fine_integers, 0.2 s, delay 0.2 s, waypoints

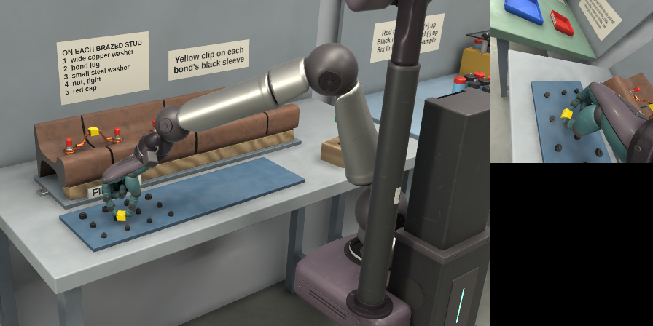R 434 423 843, 0 0 -100, 67 74 0, 7, tips 15 31 124, 15 61 126, 7 44 65, -10 41 59, -21 40 53. Base. Camera -711 1003 1539, 71 -57 -41, -61 -79 4
43400,42295,84256,11292,29257,-29,678,1486,3061,12441,1534,6099,12604,689,4378,6528,-957,4101,5866,-2108,3963,5322,0,0,0

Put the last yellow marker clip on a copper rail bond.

44585,39487,87369,13801,28165,80,0,1615,3998,12168,1664,5219,12295,687,4453,6407,-1037,4160,5725,-2103,4042,5266,-64,-34,2
